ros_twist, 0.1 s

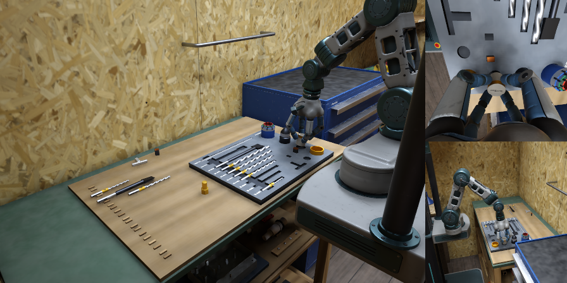R 388 -232 80, 12 -3 -99, 69 -72 11, 31, tips 0 -25 157, 26 0 157, 0 26 157, -24 0 157. Base. Camera -178 757 567, 67 -62 -42, -69 -73 -3

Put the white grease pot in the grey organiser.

twist: {linear: {x: -0.009, y: -0.005, z: -0.030}, angular: {x: 0.00, y: 0.00, z: 0.00}}
gripper: {position: 0.017}
thumb: {thumb_x: 0.000, thumb_y: 0.000, thumb_z: 0.000}
index: {index_x: 0.000, index_y: 0.000, index_z: 0.000}
middle: {middle_x: 0.000, middle_y: 0.000, middle_z: 0.000}
ring: {ring_x: 0.000, ring_y: 0.000, ring_z: 0.000}
cmd_vel: {linear: {x: 0.000, y: 0.000}, angular: {z: 0.00}}
